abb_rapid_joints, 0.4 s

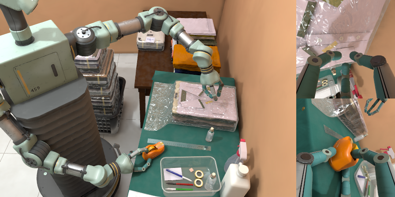R joints 27 -7 -47 57 116 -52 -21, 433 259 32, 3 99 -15, 87 5 49, 41, tips 0 -31 147, 20 11 144, -28 17 147. L joints 73 90 -89 83 -110 56 61, 430 686 163, 42 15 -89, 12 97 22, 20, tips 0 18 147, 16 -9 146, -16 -9 147. Torso joints 385. Camera 938 -85 1101, -55 39 -74, 58 81 0
T_ROB_R: MoveAbsJ [26.8,-6.6,-47.0,56.6,116.4,-52.3,-21.2], vmax, fine, tool0;
T_ROB_R: g_MoveTo 41.1;
T_ROB_R: Set_thumb [0.0,-30.6,146.5];
T_ROB_R: Set_index [19.6,11.3,144.0];
T_ROB_R: Set_middle [-27.9,16.5,146.5];
T_ROB_L: MoveAbsJ [73.4,90.5,-89.4,83.2,-110.4,56.3,61.3], vmax, fine, tool0;
T_ROB_L: g_MoveTo 20.2;
T_ROB_L: Set_thumb [0.0,18.1,146.6];
T_ROB_L: Set_index [15.8,-9.0,146.5];
T_ROB_L: Set_middle [-15.5,-9.1,146.5];
Set_torso [384.8];

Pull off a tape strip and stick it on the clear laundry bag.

T_ROB_R: MoveAbsJ [26.9,-6.6,-47.3,56.6,116.0,-52.0,-20.8], vmax, fine, tool0;
T_ROB_R: g_MoveTo 26.6;
T_ROB_R: Set_thumb [-1.0,-14.2,140.2];
T_ROB_R: Set_index [17.8,8.3,144.2];
T_ROB_R: Set_middle [-10.9,-2.4,136.6];
T_ROB_L: MoveAbsJ [70.3,90.5,-91.6,86.7,-112.2,50.4,68.8], vmax, fine, tool0;
T_ROB_L: g_MoveTo 20.1;
T_ROB_L: Set_thumb [0.0,17.8,147.3];
T_ROB_L: Set_index [16.0,-9.4,146.7];
T_ROB_L: Set_middle [-15.5,-8.6,146.9];
